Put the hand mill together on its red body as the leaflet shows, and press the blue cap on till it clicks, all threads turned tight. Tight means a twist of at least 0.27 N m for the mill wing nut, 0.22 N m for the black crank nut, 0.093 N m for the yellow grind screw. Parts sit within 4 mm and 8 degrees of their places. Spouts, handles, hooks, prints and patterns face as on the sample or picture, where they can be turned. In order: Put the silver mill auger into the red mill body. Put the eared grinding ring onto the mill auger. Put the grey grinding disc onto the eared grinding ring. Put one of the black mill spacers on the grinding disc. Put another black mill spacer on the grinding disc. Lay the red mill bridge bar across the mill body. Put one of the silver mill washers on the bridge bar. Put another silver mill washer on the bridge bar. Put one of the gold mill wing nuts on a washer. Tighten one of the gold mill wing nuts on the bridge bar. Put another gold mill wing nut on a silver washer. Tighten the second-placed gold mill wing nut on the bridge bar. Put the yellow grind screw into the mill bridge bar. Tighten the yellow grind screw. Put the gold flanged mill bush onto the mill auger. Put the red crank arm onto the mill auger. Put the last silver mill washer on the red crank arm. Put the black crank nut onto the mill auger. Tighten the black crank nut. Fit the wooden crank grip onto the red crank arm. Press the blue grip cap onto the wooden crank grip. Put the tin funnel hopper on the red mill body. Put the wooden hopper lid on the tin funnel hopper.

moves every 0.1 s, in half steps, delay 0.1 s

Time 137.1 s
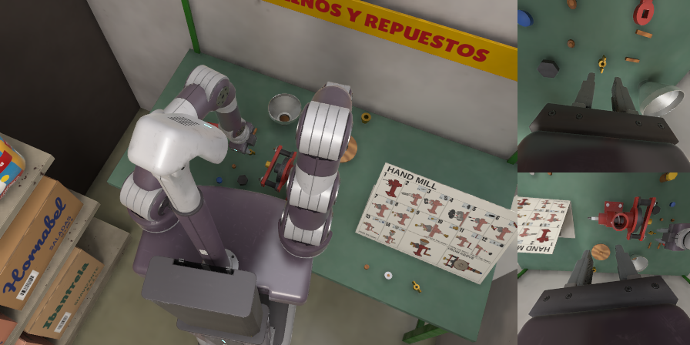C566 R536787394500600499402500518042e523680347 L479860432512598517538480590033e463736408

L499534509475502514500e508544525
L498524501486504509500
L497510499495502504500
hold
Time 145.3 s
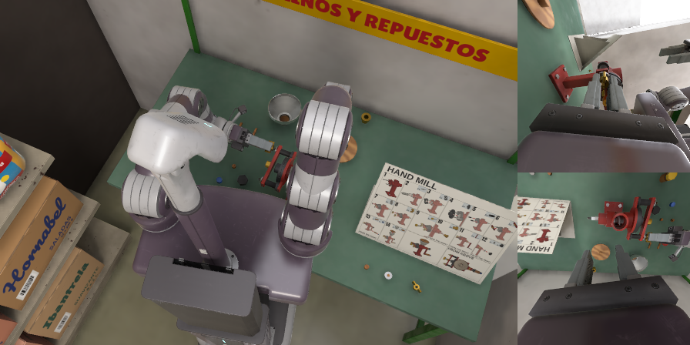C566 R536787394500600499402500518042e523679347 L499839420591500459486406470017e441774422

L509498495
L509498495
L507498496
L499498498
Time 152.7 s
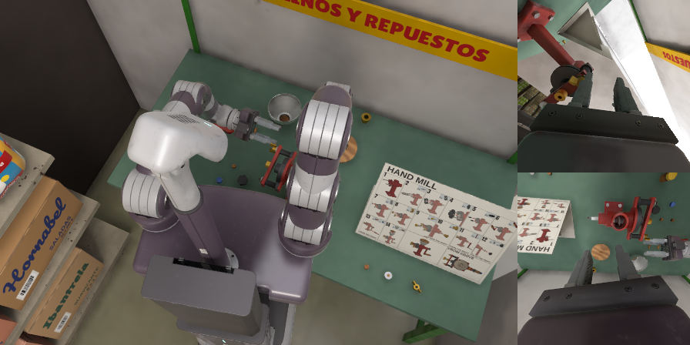C566 R536787394500600499402500518042e523679347 L503833427591500459530430565040e444770424

L485486465480502508500
L485508465480502508500
L490528474480500508500
L493540485482500508500
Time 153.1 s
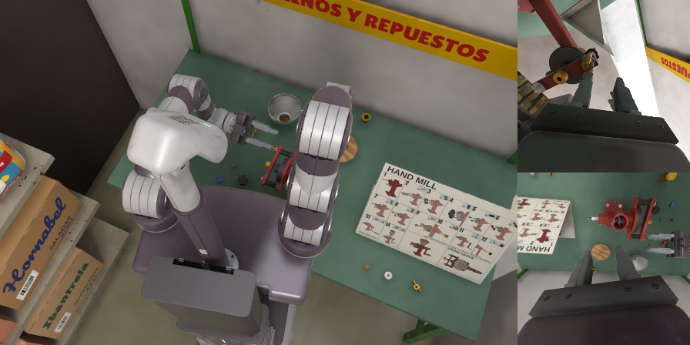C566 R536787393500600499402500518042e523679347 L500830421591500459534443575039e443765424

L501546504489502505500
L507544517
L513534527500500500500
L513522529
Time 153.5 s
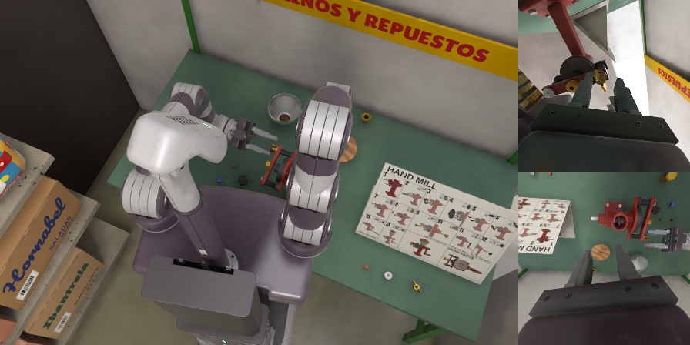C566 R536787393500600499402500518042e523679347 L500839421591500458537451579040e443774423

L504512507
L492502480
L485486467
L487474471
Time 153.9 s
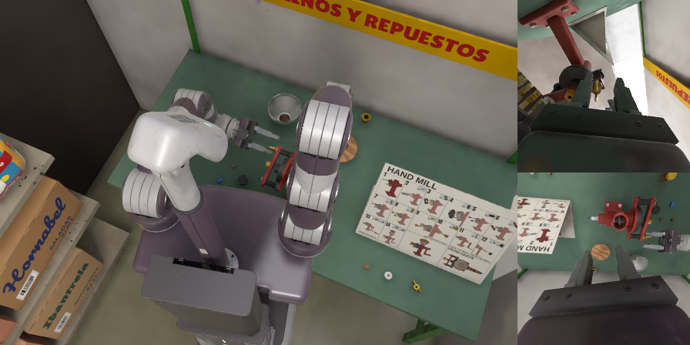C566 R536787394500600499402500518042e523679347 L501842423591500458537451579040e443779423

L492478482
hold
hold
hold
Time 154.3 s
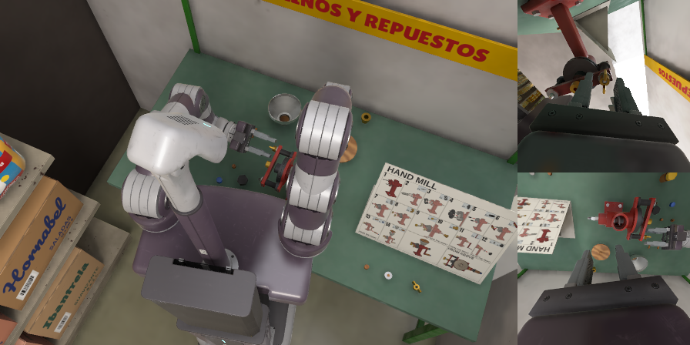C566 R536787393500600499402500518042e523679347 L500839419591500458536451579040e442773423

L499498498500500500460
hold
hold
L499500496
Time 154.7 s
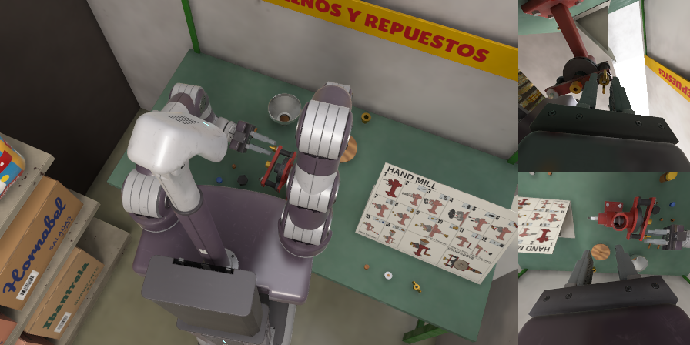C566 R536787394500600499402500518042e523679347 L500839419591500459536451579013e442773423

L499500496506500498500
L499500496531500486500
L499500496559500473500
L499500496572500469500
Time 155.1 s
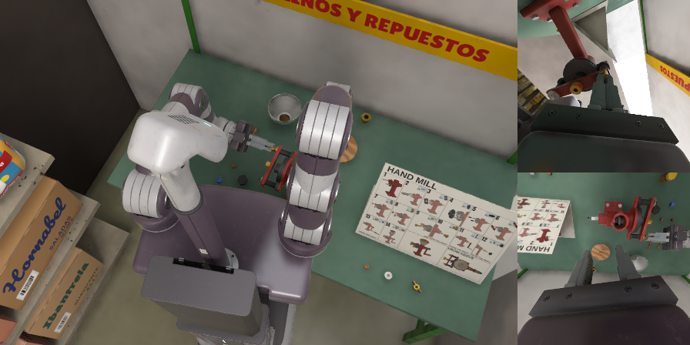C566 R536787394500600499402500518042e523679347 L500839419591500459534443575004e442773423

L499500496576500468500
L501500496578500467500
L501500496574500469500
L501500496559500475500
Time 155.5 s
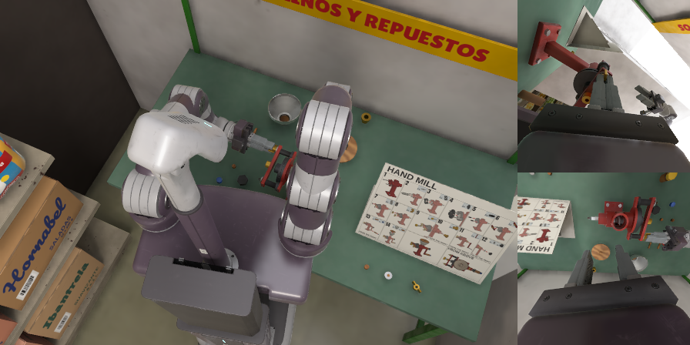C566 R536787394500600499402500518042e523679347 L500839419591500459515407534004e442774422

L499500496546500479500
L499500496539500484500
L499500496537500484500
L499500496535500485500
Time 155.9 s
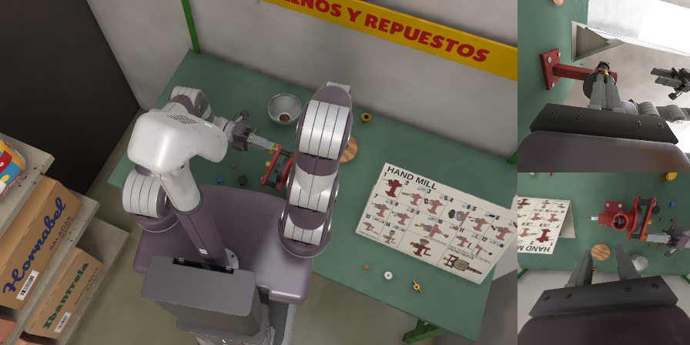C566 R536787394500600499402500518042e523679347 L500839419591500458499400498004e442774421

L499500496535500485500
L499498496535500485500
L499498496537500484500e501500502
L499498496537500484500
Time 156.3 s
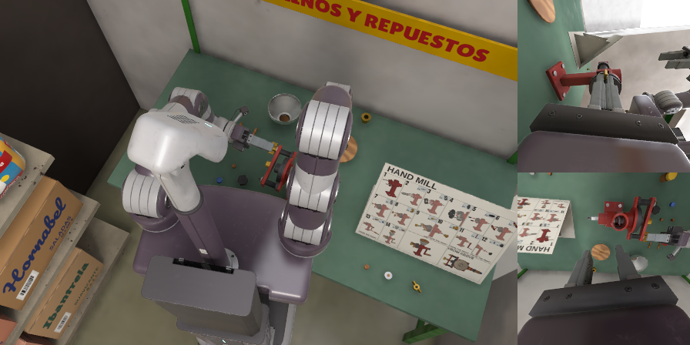C566 R536787394500600499402500518042e523679347 L500839419591500458488404474004e441774421

L499498496537500484500
L499498496535500485500
L499498496535500485500
L499498496537500484500
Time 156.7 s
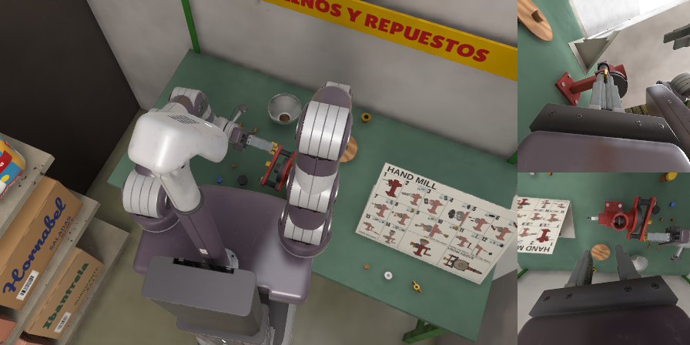C566 R536787394500600499402500518042e523680347 L500839419591500458478416451004e441774421

L499498496537500484500
L499498496527500487500
L499498496518500492500
L499498496515500493500
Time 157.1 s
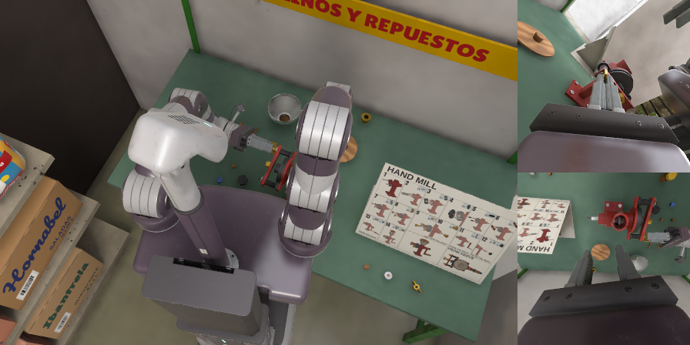C566 R536787394500600499402500518042e523680347 L500839419591500458470431434004e441774420

L499498496515500493500
L499498496515500493500
L499498496515500493500
L499498496515500493500
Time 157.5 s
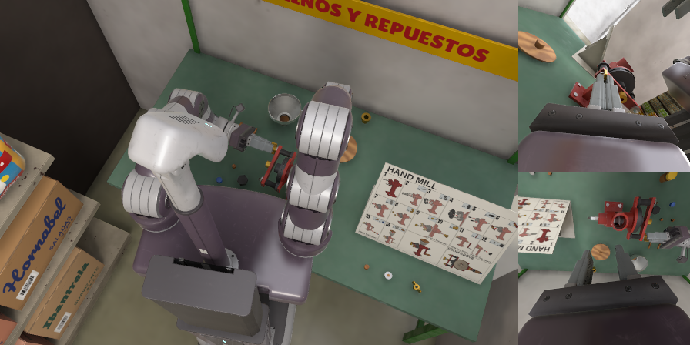C566 R536787394500600499402500518042e523680347 L500839419591501459468438428004e441774420

L499498496515500493500
L499498498498500501500
hold
hold
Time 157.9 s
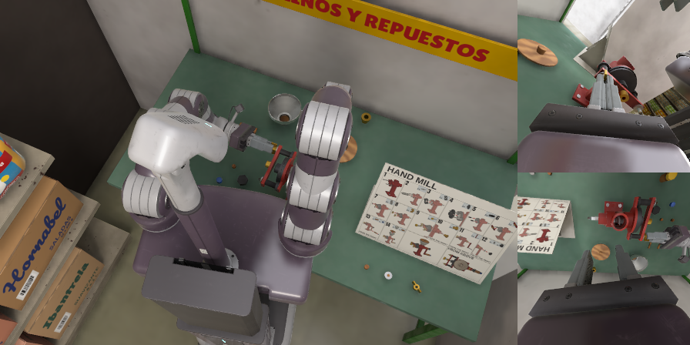C566 R536787394500600499402500518042e523680347 L500839419591501459466443425004e441775419

hold
hold
L499498498504500499500
L499498498508500498500
L499498498507500496500
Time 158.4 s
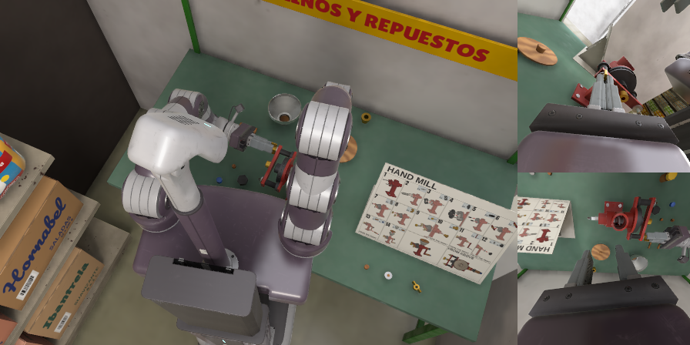C566 R536787394500600499402500518042e523680347 L500839419591501459466443425004e441775419

hold
L499498498506500498500
hold
hold
R514518483492508502490 L499498498504500499538
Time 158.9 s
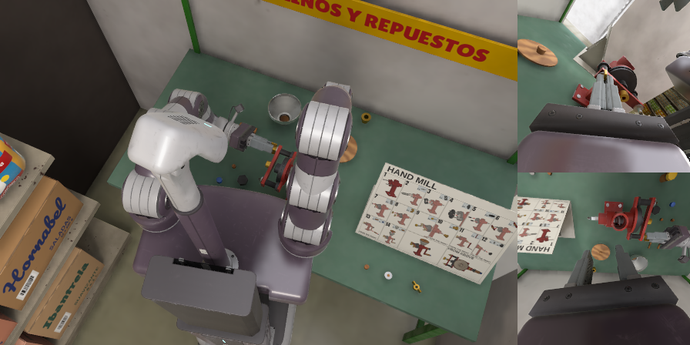C566 R536787394500600499402500518042e523680347 L500839419591501459466444424004e441775419

R530538468483518505500 L496498499
R549560449476530510500 L481498506502500499500
R561572435470542511500e566534570 L462498514497498505500
R565576425472558511500 L453496517481492519500
